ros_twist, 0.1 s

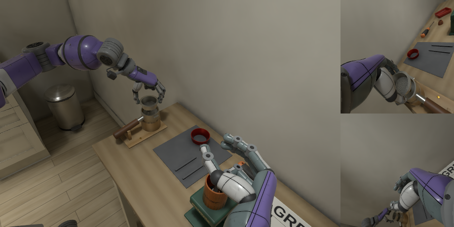R 518 -243 370, 0 100 0, 98 0 -17, 30, tips 15 24 124, 24 69 125, 6 70 125, -10 40 66. L 570 204 140, 2 -1 -100, -94 35 -2, 67, tips 15 -6 124, 23 -88 125, 6 -87 125, -10 -42 59. Base. Camera 346 -409 646, 34 67 -66, 89 -46 -1

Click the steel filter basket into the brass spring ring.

right_twist: {linear: {x: 0.000, y: 0.000, z: 0.000}, angular: {x: 0.00, y: 0.00, z: 0.00}}
right_gripper: {position: 0.030}
right_thumb: {thumb_x: 0.000, thumb_y: 0.000, thumb_z: 0.000}
right_index: {index_x: 0.000, index_y: 0.000, index_z: 0.000}
right_middle: {middle_x: 0.000, middle_y: 0.000, middle_z: 0.000}
right_ring: {ring_x: 0.000, ring_y: 0.000, ring_z: 0.000}
left_twist: {linear: {x: -0.001, y: -0.001, z: -0.050}, angular: {x: -0.07, y: 0.05, z: 0.00}}
left_gripper: {position: 0.052}
left_thumb: {thumb_x: 0.000, thumb_y: 0.000, thumb_z: 0.000}
left_index: {index_x: 0.000, index_y: 0.000, index_z: 0.000}
left_middle: {middle_x: 0.000, middle_y: 0.000, middle_z: 0.000}
left_ring: {ring_x: 0.000, ring_y: 0.000, ring_z: 0.000}
cmd_vel: {linear: {x: 0.000, y: 0.000}, angular: {z: 0.00}}
